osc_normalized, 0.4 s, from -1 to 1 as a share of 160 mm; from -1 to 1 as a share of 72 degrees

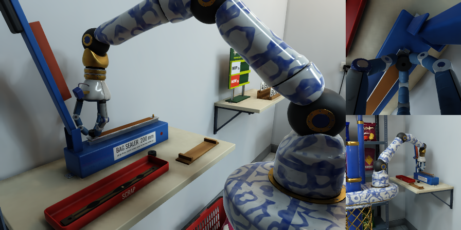R 583 222 962, 0 16 -99, 100 4 1, 22, tips 0 -19 146, 17 9 147, -15 10 146. Base. Camera -2 558 1194, 61 -74 -29, -77 -64 -1

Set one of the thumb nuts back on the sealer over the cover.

[0.004, -0.001, 0.000, -0.001, -0.025, 0.164, 0.61, 0.000, -0.037, 0.008, 0.054, 0.031, 0.017, -0.039, 0.033, 0.009, 0.000, 0.000, 0.000]
